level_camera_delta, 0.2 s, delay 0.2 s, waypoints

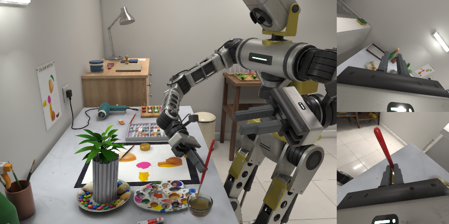R 102 436 712, 51 48 -71, -54 -47 -70, 8. L 140 186 462, -99 10 -13, -16 -47 87, 22. Base. Camera 572, 0 34 94, 100 0 0

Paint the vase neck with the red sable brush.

R483502533500517500492 L500500500 B500500501
